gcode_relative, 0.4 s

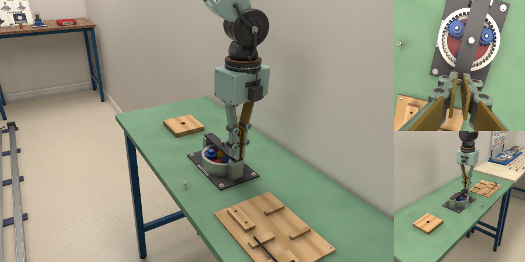R 805 -304 102, 0 0 -100, 100 -2 0, 8. Base. Camera 256 -854 575, 52 71 -47, 80 -59 0

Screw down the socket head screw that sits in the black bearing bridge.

G91 G1 X0.0 Y0.0 Z0.0 A0.0 B0.2 C-35.9 S5.4
